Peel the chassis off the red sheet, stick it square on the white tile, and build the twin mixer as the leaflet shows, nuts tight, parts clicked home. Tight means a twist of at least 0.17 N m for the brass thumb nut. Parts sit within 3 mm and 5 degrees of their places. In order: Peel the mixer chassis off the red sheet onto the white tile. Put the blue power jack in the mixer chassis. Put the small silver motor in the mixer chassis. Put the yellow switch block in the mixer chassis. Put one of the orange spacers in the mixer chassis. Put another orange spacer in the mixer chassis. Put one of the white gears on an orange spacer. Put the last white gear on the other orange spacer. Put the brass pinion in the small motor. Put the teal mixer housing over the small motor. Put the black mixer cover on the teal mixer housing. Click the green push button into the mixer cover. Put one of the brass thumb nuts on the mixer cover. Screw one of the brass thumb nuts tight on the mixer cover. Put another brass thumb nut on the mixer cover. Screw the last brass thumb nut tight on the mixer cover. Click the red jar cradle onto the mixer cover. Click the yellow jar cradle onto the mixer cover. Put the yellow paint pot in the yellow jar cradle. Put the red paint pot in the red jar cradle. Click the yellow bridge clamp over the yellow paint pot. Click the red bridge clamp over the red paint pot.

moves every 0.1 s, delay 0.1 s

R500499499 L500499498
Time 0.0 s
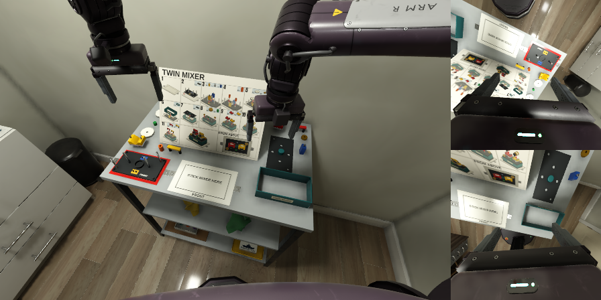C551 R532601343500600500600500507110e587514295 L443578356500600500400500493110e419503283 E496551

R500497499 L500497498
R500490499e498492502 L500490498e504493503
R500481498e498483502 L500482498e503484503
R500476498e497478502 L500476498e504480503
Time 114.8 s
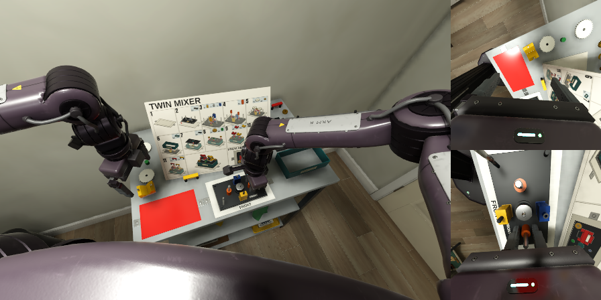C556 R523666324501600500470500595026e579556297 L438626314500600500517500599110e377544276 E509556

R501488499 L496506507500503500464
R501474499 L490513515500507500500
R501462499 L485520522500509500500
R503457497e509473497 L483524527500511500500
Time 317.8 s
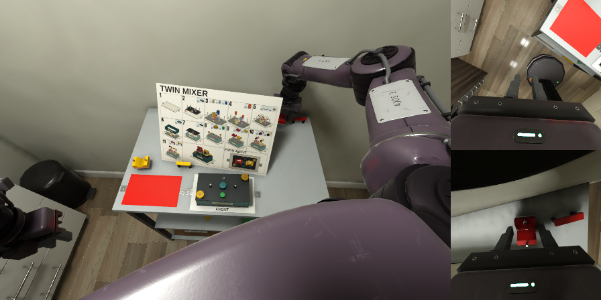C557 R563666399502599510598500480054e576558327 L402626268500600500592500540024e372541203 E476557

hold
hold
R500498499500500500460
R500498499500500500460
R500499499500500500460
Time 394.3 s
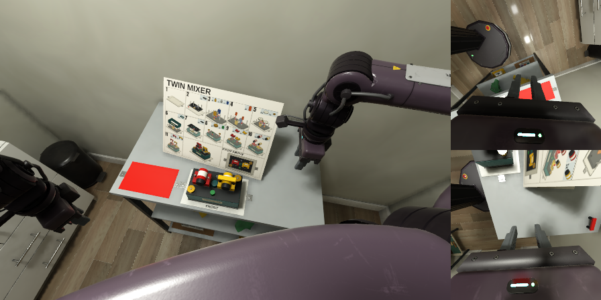C556 R557628325500600500520500598030e617542289 L409626283500600500423500564021e369542224 E485556

R521519538501499500500
R521519539501499500500
R521519538501499500500
R521519538501499500500e485498519
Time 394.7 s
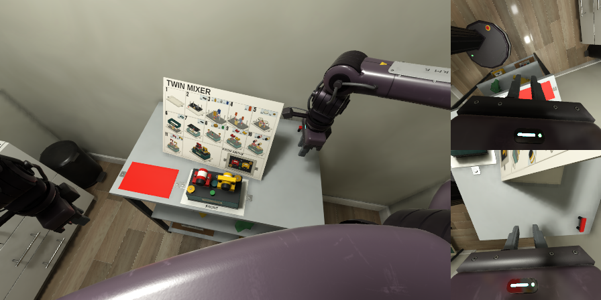C556 R565637342500600500519500598028e614543293 L409626282500600500423500564021e369542223 E485556

R521519539501499500500
R521519540501498500500
R521520539e480513522
R520519538e476514523
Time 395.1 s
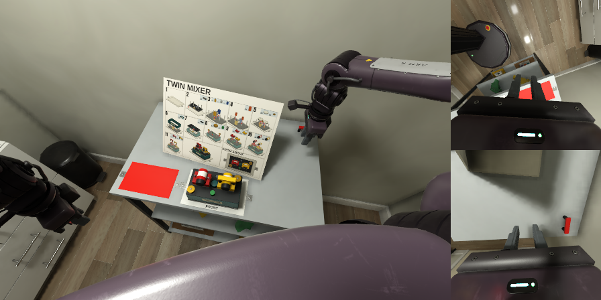C556 R575646359500600500516500599028e607544301 L409626282500600500423500564021e369542223 E485556

R520519538501499500500
R520518538
R519517534
R516514529501499500500
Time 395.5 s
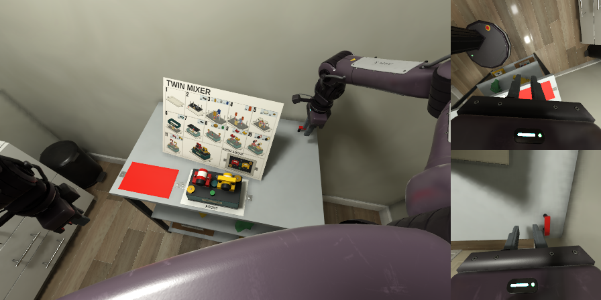C556 R584655377499600500515500599028e596550311 L409626282500600500423500564021e369542223 E485556

R512510521
R508506514
R504502506
hold
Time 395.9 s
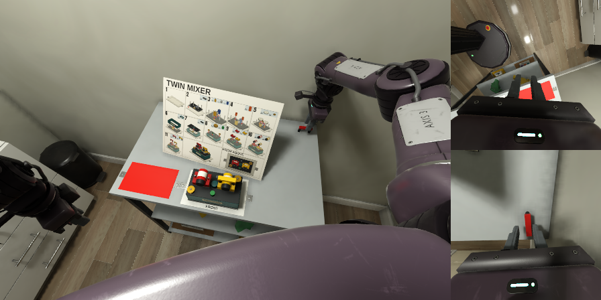C556 R590661387499600500514500599028e583558318 L409626282500600500423500564021e369542222 E485556

hold
hold
hold
hold
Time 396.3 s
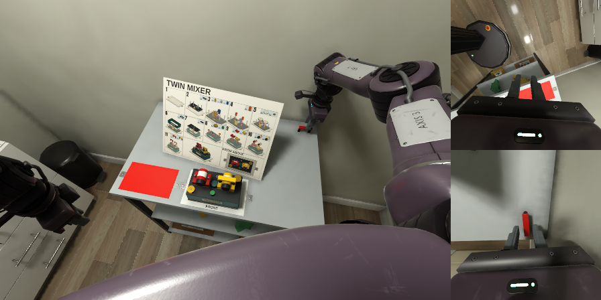C556 R590661388499600500514500599028e582559318 L409626282500600500423500564021e369542223 E485556

hold
R499498497
hold
R500499498
hold
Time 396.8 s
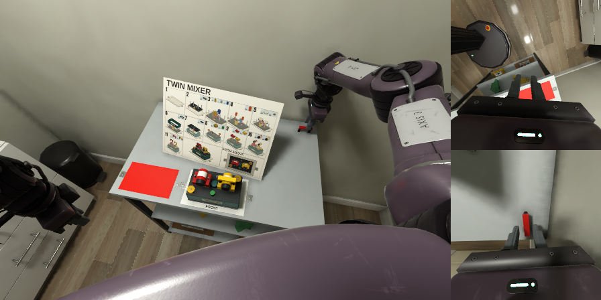C556 R590661387499600501514500599028e582558318 L409626282500600500423500564021e369542223 E485556

R499502498
R499508498
R499511498499500499500
R499509498
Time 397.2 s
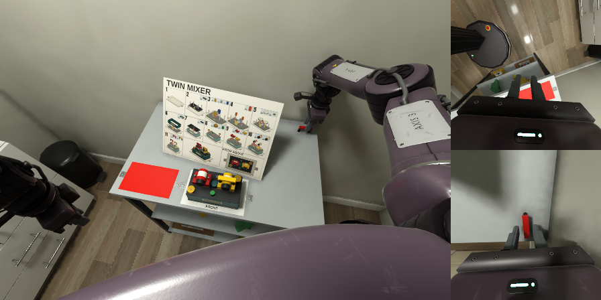C556 R590663388500600500514500599028e581560318 L409626282500600500423500564021e369542223 E485556

R499505498500500500500
R500501498
hold
hold
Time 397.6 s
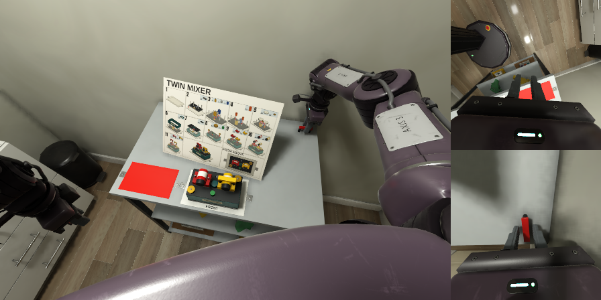C556 R590665388500600500514500599028e578563319 L409626282500600500423500564021e369542223 E485556

R500499497500500500472
hold
hold
hold
hold
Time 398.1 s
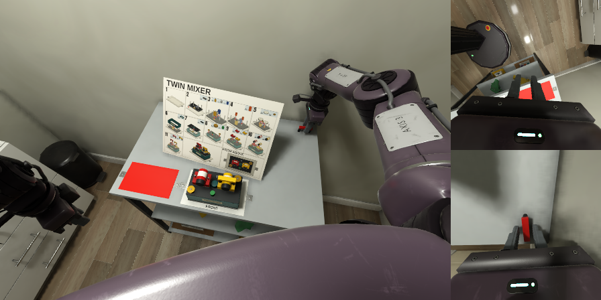C556 R590666388500600499514501599022e578563319 L409626282500600500423500564021e369542223 E485556

hold
hold
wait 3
R499485496
R499474492
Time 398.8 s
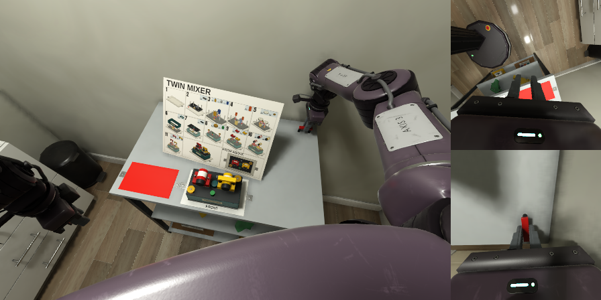C556 R590665387500600499514501599013e578563319 L409626282500600500423500564021e369542223 E485556

R497474479e536479487
R493480466
R490481459500501500500
R486484453
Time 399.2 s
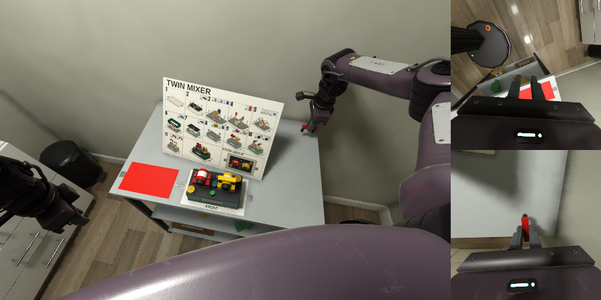C556 R587654378500600500514500599013e594553312 L409626282500600500423500564021e369542222 E485556

R482486450
R479486450499501501500
R477486451
R474486453
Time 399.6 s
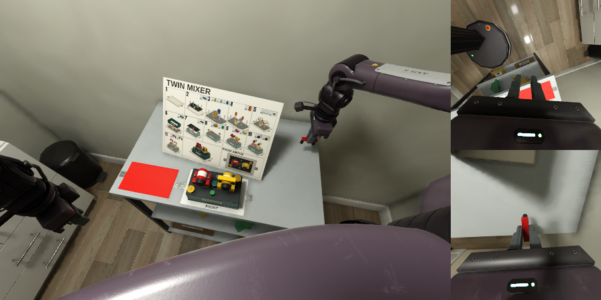C556 R580648357500600500516500599013e610549298 L409626282500600500423500564021e369542223 E485556

R471486455499501500500
R468486456
R466486459e502495497 Le500499502
R463486463
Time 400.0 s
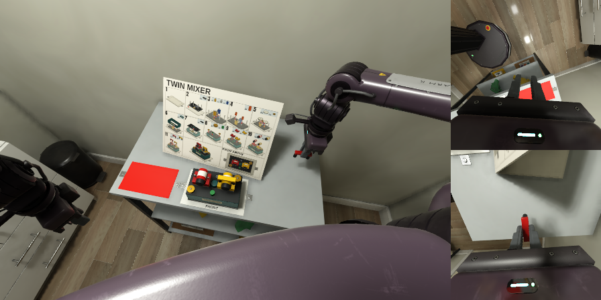C556 R566642338500600500517500598013e616549290 L409626282500600500423500564021e369542223 E485556

R460486466499501500500
R457486470
R454486474499501500500e478490528
R452486477e471481533
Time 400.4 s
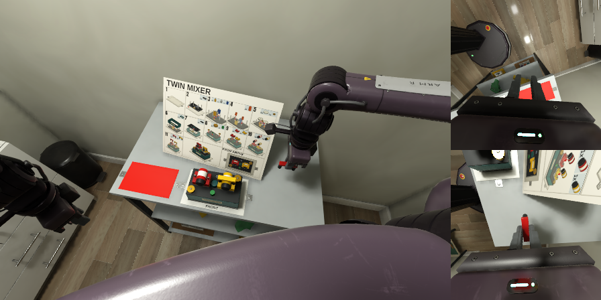C556 R546635323500600500519500598013e610545298 L409626282500600500423500564021e369542224 E485556

R452485481500501501500e463476533
R451486485e458475532
R450488489e449475531
R449491492500500500500e445480528
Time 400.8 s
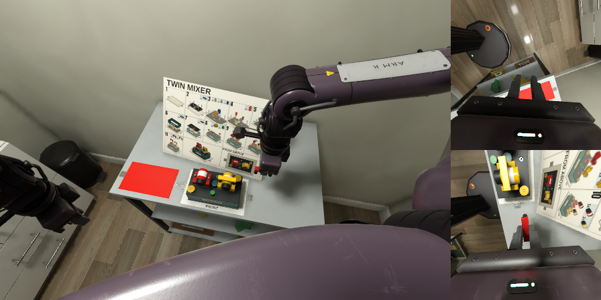C556 R527630317500600500519500598013e598537309 L409626282500600500423500564021e369542223 E485556

R447495496e445489524
R447498498e447498520
R448499500e447500515
R448500503e446500510
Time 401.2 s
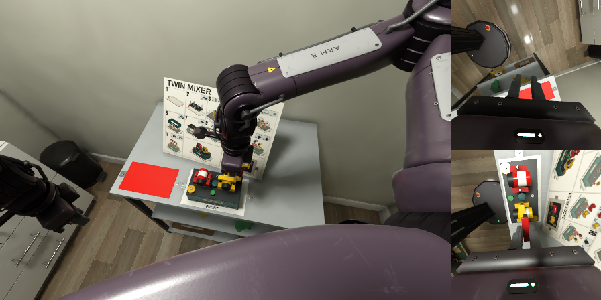C556 R503628316501600500519500598013e574532320 L409626282500600500423500564021e370542223 E485556

R452502504
R459507505
R471512504
R487516502
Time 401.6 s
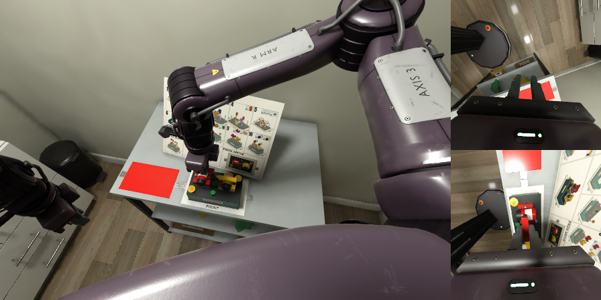C556 R483631318501600499519500598013e553533323 L409626282500600500423500564021e370542223 E485556

R498513501
R502506500
hold
hold
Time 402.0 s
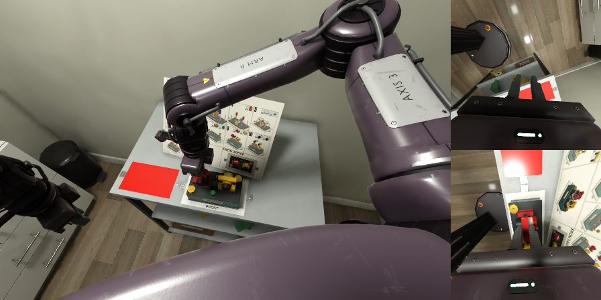C556 R481635319500600500519500598013e548536324 L410626282500600500423500564021e370542223 E485556

hold
hold
hold
R503500500
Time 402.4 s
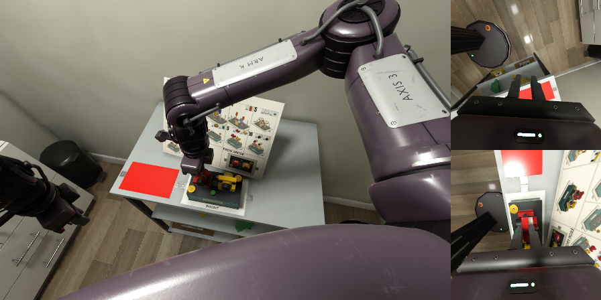C556 R481635319500600500519500598013e549536324 L409626282500600500423500564021e370542223 E485556

hold
hold
hold
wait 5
R502501500
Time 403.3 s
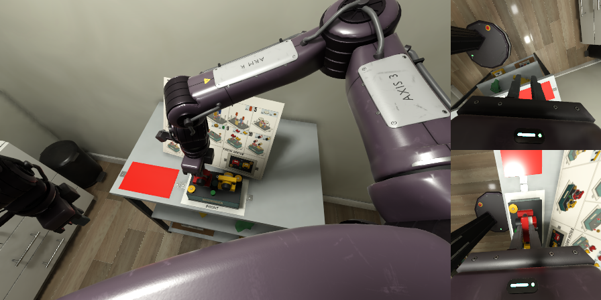C556 R481635319500600500519500598013e549536324 L409626282500600500423500564021e370542223 E485556

R502503500
R501506499
R501507499
R501504499
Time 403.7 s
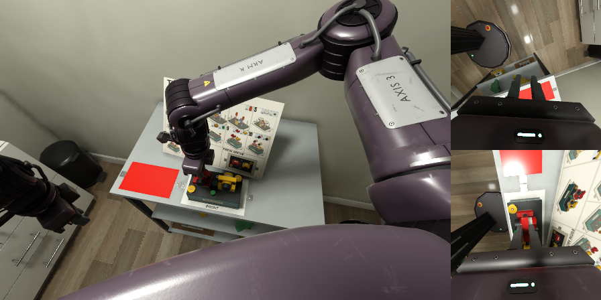C556 R481638319500600500519500598013e548538324 L409626282500600500423500564021e370542223 E485556

hold
hold
R501503499
R501506499
R501505499
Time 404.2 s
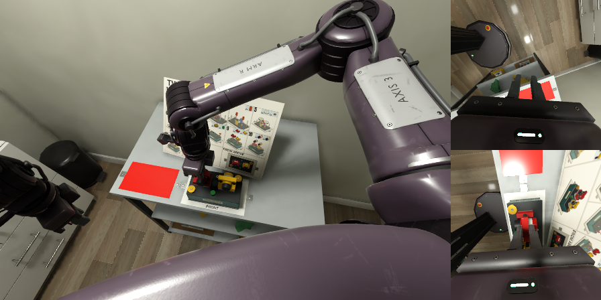C556 R481639319500600500519500598013e548539324 L409626282500600500423500564021e370542223 E485556

hold
hold
R502505500
R502508500
R502510500
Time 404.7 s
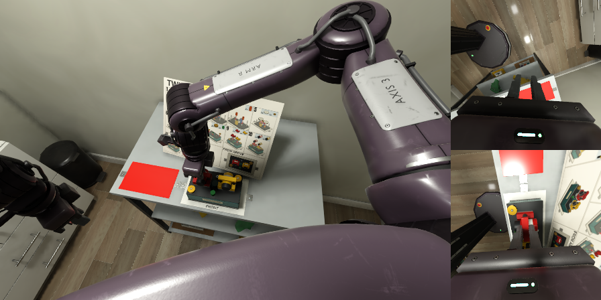C556 R481640319500600500519500598013e548539324 L409626282500600500423500564021e370542224 E485556

R502512500
R502513500
hold
hold
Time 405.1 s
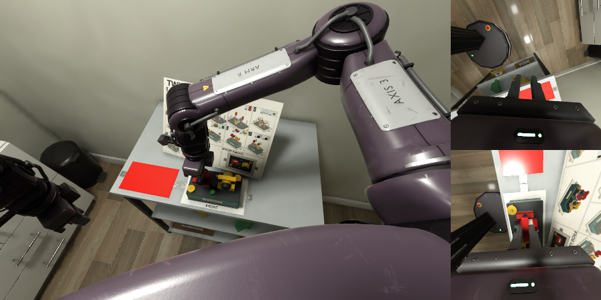C556 R481640320500600500519500598013e547540325 L409626283500600500423499564021e369542225 E485556

R502507500
R502501499500500500510
R502500499500500500508
hold
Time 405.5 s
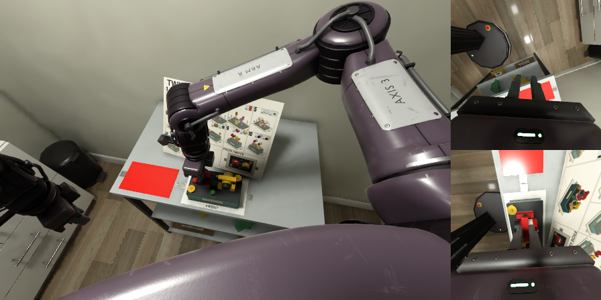C556 R481640319500600500519500598013e548539324 L409626283500600500423500564021e370542224 E485556

hold
hold
R501499499
hold
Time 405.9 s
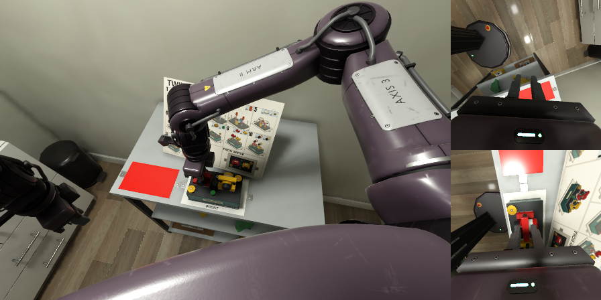C556 R481640319500600500519500598021e548540324 L409626282500600500423500564021e370542223 E485556

hold
R502488499e501492499
R503477496500500500519e503485498
R507472486e508484498
R511472475e509478496
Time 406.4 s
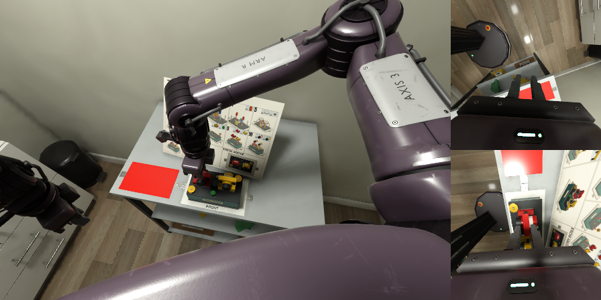C556 R482634318500600500519500598021e549536324 L410626282500600500423500564021e370542223 E485556

R515475467e508474494
R517479464e508481495
R516482467e508489497
R513485472e505487496
